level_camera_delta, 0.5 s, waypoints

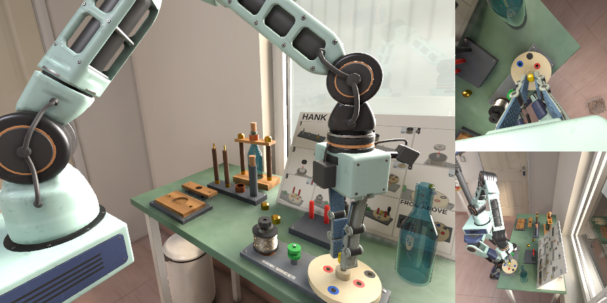R 174 289 358, 0 100 1, 19 0 -98, 17. Base. Camera 1157, -2 27 96, 100 8 0

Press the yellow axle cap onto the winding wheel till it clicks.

R499509501500500500492 B500500500
